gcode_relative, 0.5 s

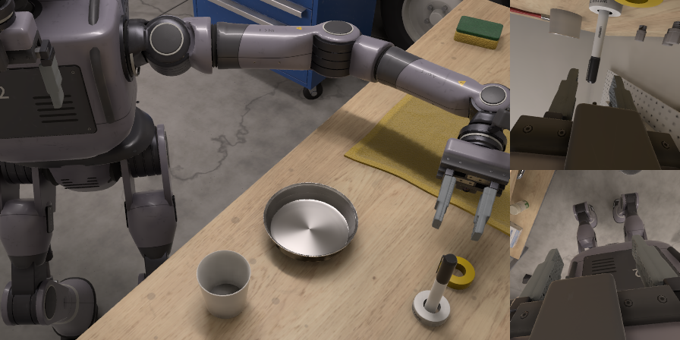R 274 53 238, 0 0 -100, 0 -100 0, 94. L 453 659 114, 84 -46 -27, 48 88 -1, 43. Camera 933 335 754, -69 5 -72, 8 100 0

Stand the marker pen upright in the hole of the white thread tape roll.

T1 G91 G1 X-0.1 Y0.1 Z0.0
T2 G91 G1 X-10.1 Y6.4 Z6.2
